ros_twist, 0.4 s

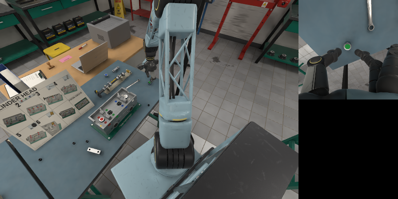R 599 -310 74, 1 1 -100, 97 -23 1, 39, tips 0 -32 176, 30 122 159, 0 30 178, -30 125 157. Base. Camera -1 158 780, 48 -37 -79, -61 -79 0

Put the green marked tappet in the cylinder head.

twist: {linear: {x: -0.003, y: 0.004, z: -0.061}, angular: {x: 0.00, y: 0.00, z: -0.02}}
gripper: {position: 0.039}
thumb: {thumb_x: 0.000, thumb_y: 0.000, thumb_z: 0.000}
index: {index_x: 0.000, index_y: 0.000, index_z: 0.000}
middle: {middle_x: 0.000, middle_y: 0.000, middle_z: 0.000}
ring: {ring_x: 0.000, ring_y: 0.000, ring_z: 0.000}
cmd_vel: {linear: {x: 0.000, y: 0.000}, angular: {z: 0.000}}
